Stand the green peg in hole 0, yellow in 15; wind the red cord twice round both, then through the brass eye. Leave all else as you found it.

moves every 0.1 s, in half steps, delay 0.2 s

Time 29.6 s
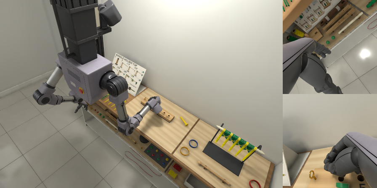C543 R548781529449557564576496564000t515542624i521552626m505552624r489540565l473538558e496750424 L383823519471592474438461432096t515512623i526395624m505394625r484394622l460398603e349721460

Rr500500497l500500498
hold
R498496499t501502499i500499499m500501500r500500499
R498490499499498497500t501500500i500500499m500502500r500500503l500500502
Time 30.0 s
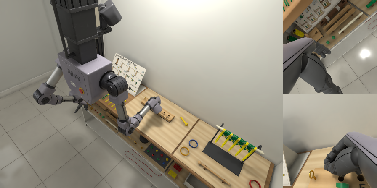C543 R548781529449557564576496564000t515541624i521552626m505551625r489540561l473538556e496750424 L383823519471592474438461432096t515512623i526395624m505394625r484394622l460398603e349721460

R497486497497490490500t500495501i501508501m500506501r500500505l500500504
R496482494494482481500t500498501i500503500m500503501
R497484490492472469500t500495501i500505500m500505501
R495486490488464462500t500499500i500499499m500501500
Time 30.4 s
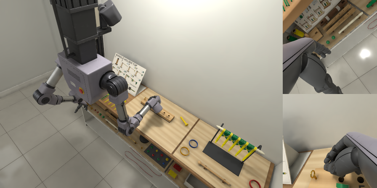C543 R547779528449562560572492569002t515539625i521557626m505556625r489540565l473538559e497750423 L383823519471592474438461432096t515512623i526395624m505394625r484394622l460398603e349721460

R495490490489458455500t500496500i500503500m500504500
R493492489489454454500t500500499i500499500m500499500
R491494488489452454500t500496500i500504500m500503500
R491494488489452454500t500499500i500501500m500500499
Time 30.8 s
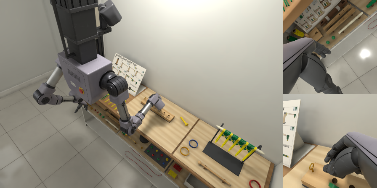C543 R546777525456580541545480587007t515536625i521558625m505558625r489540566l473538559e501749425 L383823519471592474438461432096t515512623i526395624m505394625r484394622l460398603e349721460

R491496488491450454500t500496500i500505500m500504500
R492496486490448456500t500499500i500501500m500501500
R492496486492448457500t500496500i500504500m500504501
R490496486494446457500t500499500i500501500m500501500
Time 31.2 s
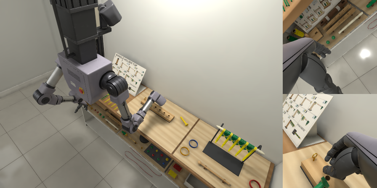C543 R545777521474594522505478597012t515533624i522561625m505560625r489540566l473538559e504749429 L383823519471592474438461432096t515512623i526395624m505394625r484394622l460398603e349721460

R490498486495448460500t500496500i500504500m500504500
R490498486495446462500t500499500i500501500m500501500
R492500486496446464500t500496500i500504500m500504500
R492504486497448467500t500499500i500501500m500501500
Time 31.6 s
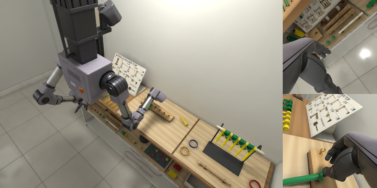C543 R544776518497599513463486592018t515530624i522564625m505563625r489540566l473538559e503749434 L383823519471592474438461432096t515512623i526395624m505394625r484394622l460398603e349721460

R494510487498458471500t500496500i500504500m500504500
R495514490499468480500t500494500i501506500m500506500
R496516494498480489500t500490500i501509500m500510500
R499514497498488495500t500491500i501508500
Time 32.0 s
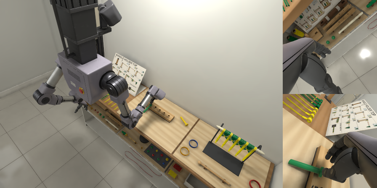C543 R543778515512598514435498576025t515527625i522567625m505567625r489540566l473538559e501750438 L383823519471592474438461432096t515512623i526395624m505394625r484394622l460398603e349721460

R500508500499496497500m500505500
Rm500502500
hold
hold
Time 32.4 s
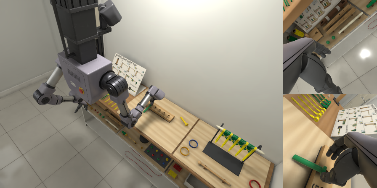C543 R543780515514598514431500573042t515518624i523575625m505575625r489540566l473538559e500750439 L383823519471592474438461432096t515512623i526395624m505394625r484394622l460398603e349721460

R500508500t500501500
R500516500t500503500i500498500m500498500
R500528500t501505500
R500536500503500499500t501508499i500496500m500496499r500500498l500500498
R498538499t500501500i500498500m500498500r500500501l500500501
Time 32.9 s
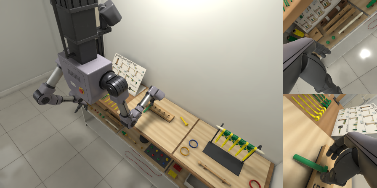C543 R543782515514598513431500573040t515520624i523575625m505575625r489540566l473538559e499750439 L383823519471592474438461432096t515512623i526395624m505394625r484394622l460398603e349721460

R498534499t500503500i500498500m500498500r500499500l500499500
R500528500t500497500r500500501l500500501
R500522500
R500516500t500498500
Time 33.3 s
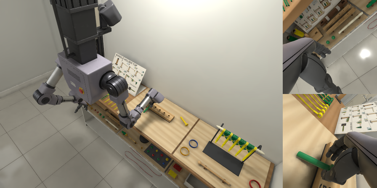C543 R543789515515598514431499573033t515524624i523572625m505572625r489540566l473537559e498750438 L383823519471592474438461432096t515512623i526395624m505394625r484394622l460398603e349721460

R500510500m500501500
R500506500i500501500
hold
Rt500501500i500498500m500499500
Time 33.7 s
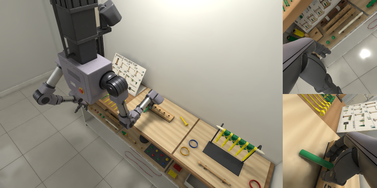C543 R543792515515598515431500573035t515522624i523571625m505572625r489540566l473538559e497751438 L383823519471592474438461432096t515512623i526395624m505394625r484394622l460398603e349721460

Rt500505500i500495500m500496500
hold
Rt500504500i500495500m500496500
Rt500504500i500495500m500496500
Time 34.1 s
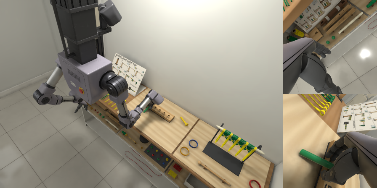C543 R543793515515598515431500573030t515524624i522569625m505570625r489540566l473538559e497751438 L383823519471592474438461432096t515512623i526395624m505394625r484394622l460398603e349721460

Rt500504500i500495500m500496500
Rt500504500i500495500m500496500
Rt500504500i500495500m500496500
Rt500504500i500495500m500496500
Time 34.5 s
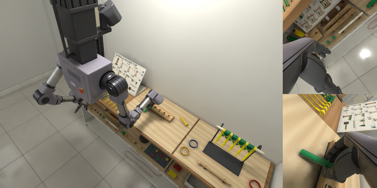C543 R543793515515598515431500573019t515530624i522562625m505564625r489540566l473538559e497751438 L383823519471592474438461432096t515512623i526395624m505394625r484394622l460398603e349721460

Rt500504500i499495500m500501500
Rt500501499i500498499m500501500
Rt500505498i500497498m500499499r500500499l500500499
Rt501509497i500495498m500495499r500500497l500500497
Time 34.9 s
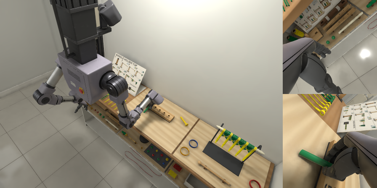C543 R543793515515598515431500573014t515532625i522559626m505563625r489540566l473538559e497751438 L383823519471592474438461432096t515512623i526395624m505394625r484394622l460398603e349721460

hold
Rm500497499r500500497
Rt501508498i500494498m500497499r500500497l500500498
Rl500500498
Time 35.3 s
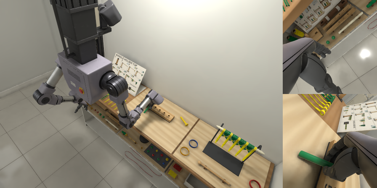C543 R543793515515598515431500573012t515533624i522559625m505561625r489540563l473538557e497751438 L383823519471592474438461432096t515512623i526395624m505394625r484394622l460398603e349721460

Rt501509498r500500497l500500498
Rr500501497l500501498
hold
Rr500501497l500501498
